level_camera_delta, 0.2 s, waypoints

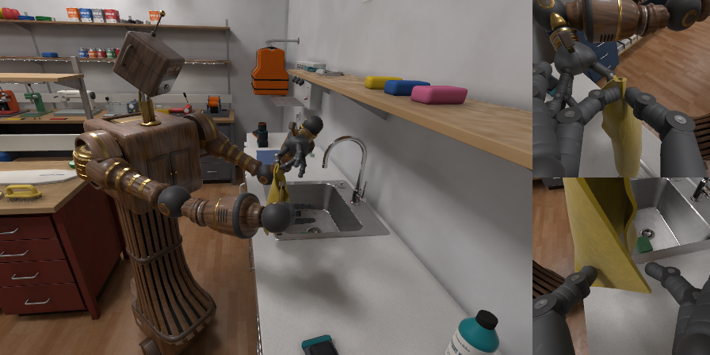R 63 484 751, 13 49 86, 99 -8 -11, 52, tips 0 -36 145, 23 100 131, 0 34 147, -23 100 131. L 57 351 839, -55 43 -72, -74 14 65, 1, tips 0 12 145, 23 -78 145, 0 -7 146, -23 -77 145. Camera 1609, 1 43 90, 100 -2 0

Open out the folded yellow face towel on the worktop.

R500500500500500500491t500505500i500503498m500495500r500503498 L500500500500500500499t500488494i500500500m500518491r500500500
